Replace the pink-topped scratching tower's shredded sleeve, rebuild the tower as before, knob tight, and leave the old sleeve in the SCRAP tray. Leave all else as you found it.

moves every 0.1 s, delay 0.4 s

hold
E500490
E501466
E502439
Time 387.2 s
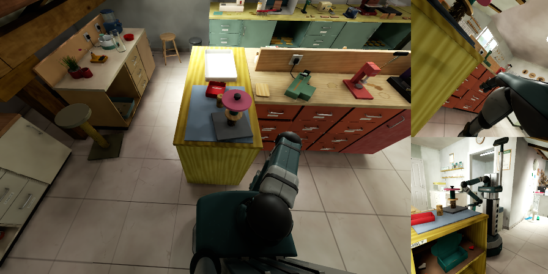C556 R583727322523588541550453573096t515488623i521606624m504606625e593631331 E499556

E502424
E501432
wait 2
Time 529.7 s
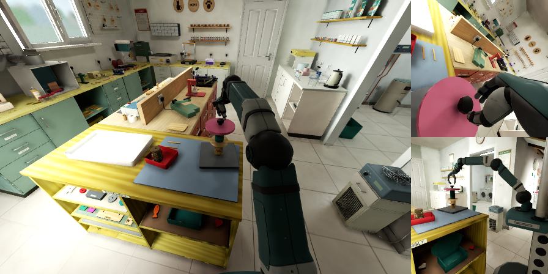C536 R528595430519598510463498593029t515524624i521568625m504568625e542556312 E500536

R501500500501496497500t500505500i500495500m500495500
Rt500505500i500495500m500495500
Rt500505500i500494500m500495500
Rt500505500i500494500m500495500
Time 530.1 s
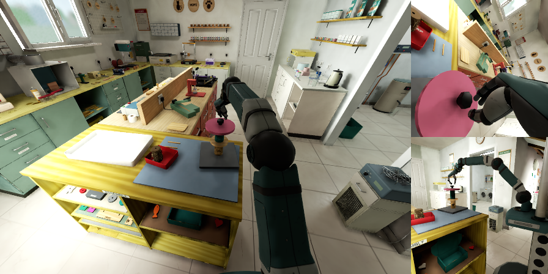C536 R530595430530594518448501585019t515528624i521562625m504562625e542555310 E500536

Rt500505500i500494500m500495500
Rt500505500m500496500
Rt500505500
hold
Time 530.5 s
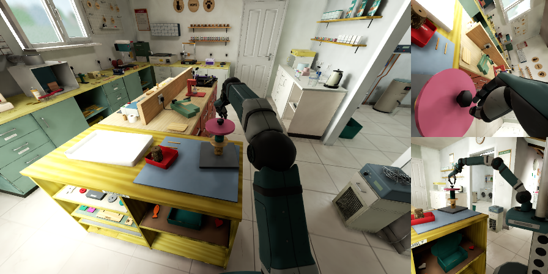C536 R530595430532593520445502583007t515534625i521556626m504556625e542555310 E500536

Rt500506498i499496498m500498499
Rt501510496i499493497m500497498
hold
R500501500t501503499i500497499m500499500
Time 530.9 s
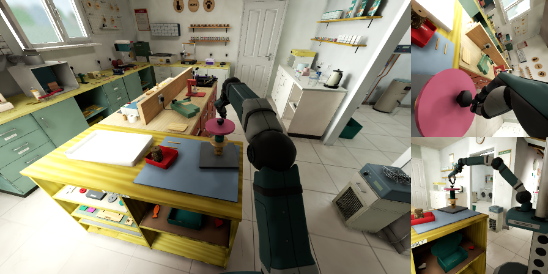C536 R530595430532593519445502583000t515540625i521551626m504551626e542555310 E500536

R501505499
R501509497
R499507492t500503499i500497499
R496506487499499500500
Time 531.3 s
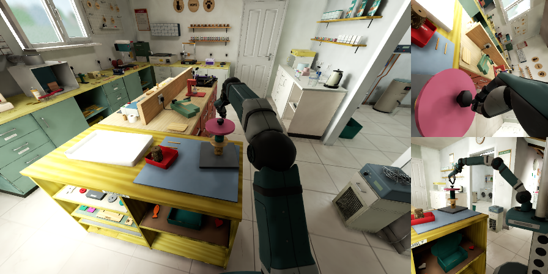C536 R530595430532593519445502583000t515542624i521551625m504549624e542555310 E500536

R490506488499498500500
R484506495499497500500
R483506504499497500500
R486506512t501503499
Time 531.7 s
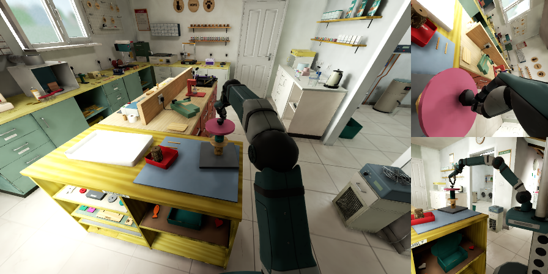C536 R530597429532593520445501583000t515541624i521551626m504549625e542553308 E500536

R494505517
R503505518499501500500i500501500
R512505513499502500500
R517505506500502500500t501504498
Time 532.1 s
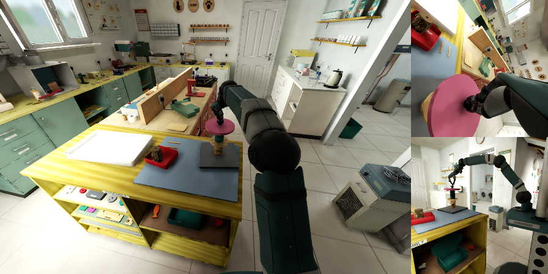C536 R525597427531593521442501582000t514540624i521549625m504549625e541552307 E500536

R517505497500502500500
R514505489
R506506484
R498506482499499500500
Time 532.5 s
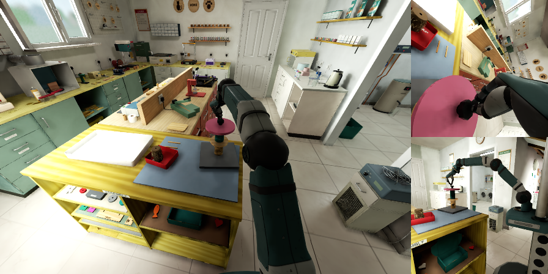C536 R525597432531593520443502582000t514540624i521549625m504549625e541558313 E500536

R489505487499498500500
R483505495499497500500
R483505505499497500500
R486505512i501500500
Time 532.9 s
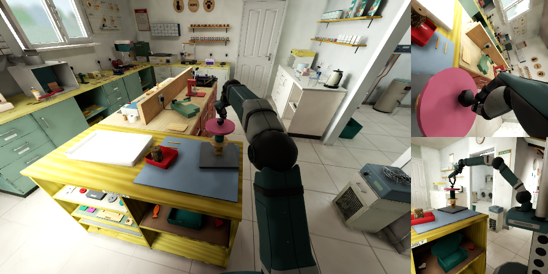C536 R530597429532593520445501583000t514540623i521550625m504549625e542553308 E500536

R495505517
R503504518
R512504513499502500500t501503499
R517505506500503500500
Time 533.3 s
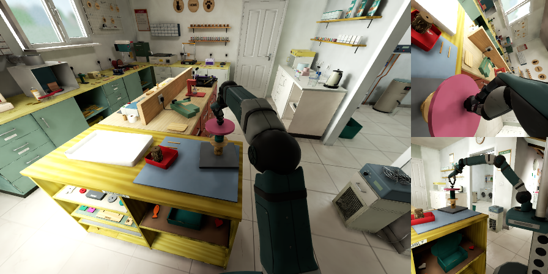C536 R525597427531593521442501582000t514540623i521549624m504549625e541552307 E500536

R518505497500502500500
R514505488
R506506484
R498506483t500503500
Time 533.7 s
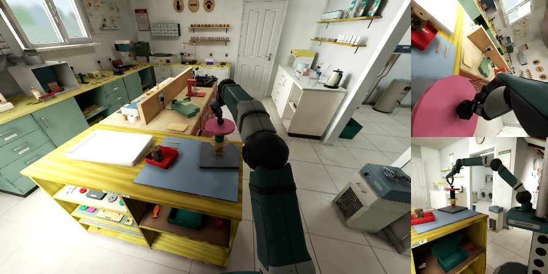C536 R525597432531593520443501582000t514540623i522549625m504549625e541558313 E500536

R489505488499498500500
R484505495499497500500
R483505504499497500500t501503499i500499500
R486505511
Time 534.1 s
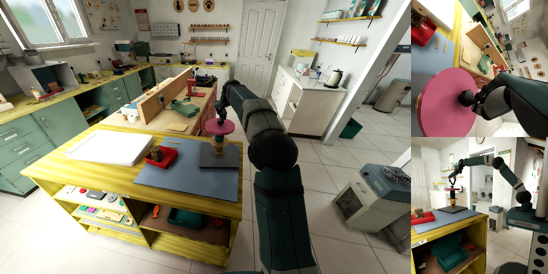C536 R530597428532593520445501583000t514540623i522550625m504549625e542552307 E500536

R494505517t501503499
R503504518499501500500
R512504513499502500500
R518505506500502500500
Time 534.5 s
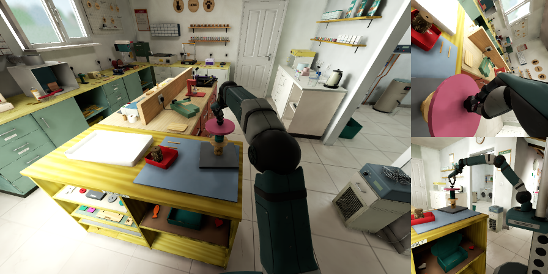C536 R525598427531593521442501582000t514540624i521549624m504549625e541552307 E500536

R518505497500502500500
R514505489
R505506485
R497506485499499500500
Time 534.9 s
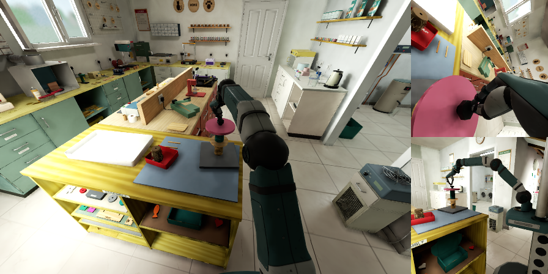C536 R525598432531593520443501582000t514540624i522549625m504549625e541558313 E500536

R496505490
R498505496
hold
hold
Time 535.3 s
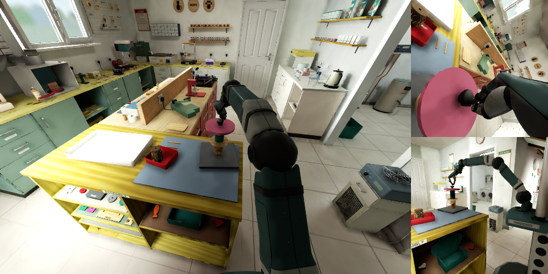C536 R530598429532593520445501583000t514541624i522550625m504549625e542554309 E500536

R492505497499498499500
R486506497499497499500i500498499
R484506503499497500500
R487506511
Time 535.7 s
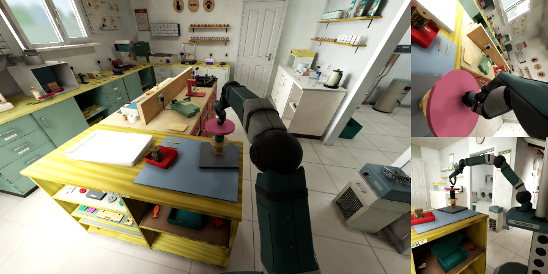C536 R529598427531593520444501583000t514541624i522551625m504549625e542552306 E500536

R494505517i500501500
R503505518500501500500i500502501
R512505513500502500500
R518505506500503500500
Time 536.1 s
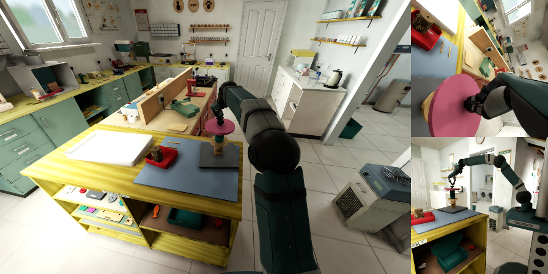C536 R525598427531593521442501581000t514540624i521548624m504549625e541552307 E500536

R518505497t501503499
R514506489499502500500
R506506484499500500500
R497506482
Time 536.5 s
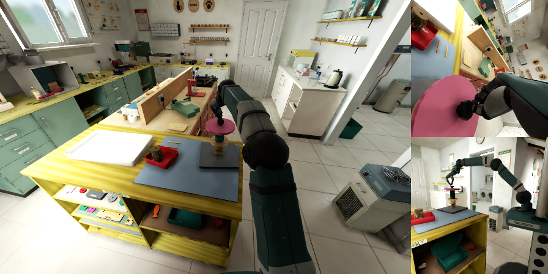C536 R525598432531593521443501582000t514540624i521549625m504549625e541557313 E500536

R488506488499498500500
R483506495499497499500t501503499
R484506505499497499500
R487505512
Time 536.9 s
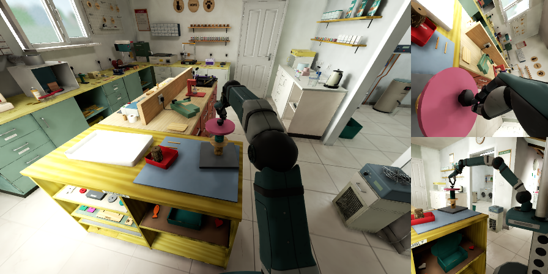C536 R530598429532593520445501584000t514540624i521550625m504549625e542553308 E500536

R494505517
R503505518499501500500t501503499
R512505513499502500500
R517505506500503500500
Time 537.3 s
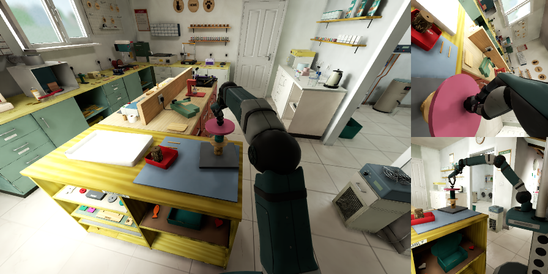C536 R525598427531593521442501581000t514540624i521548624m504549625e541552307 E500536

R517505496
R514505489
R507506484
R499506483
